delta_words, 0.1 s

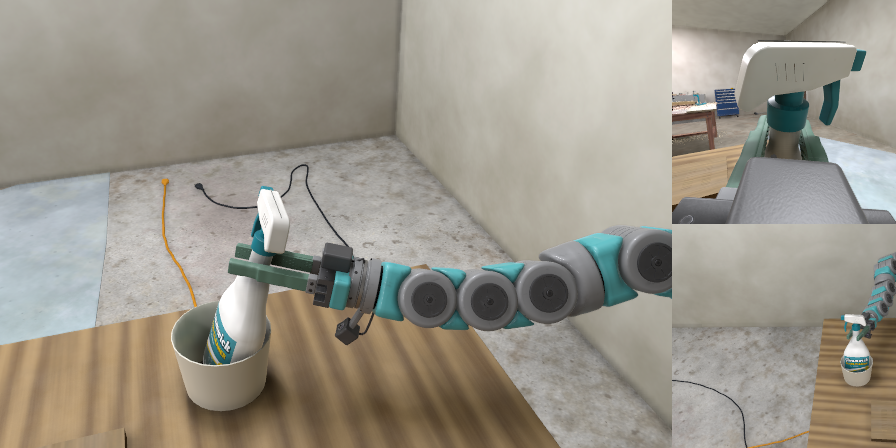R -120 460 645, -98 -19 9, 7 13 99, 31. Camera 1483, 0 53 85, 100 0 0

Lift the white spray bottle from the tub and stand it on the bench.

R left 4 up 1 near 2 tipright 1 close 31
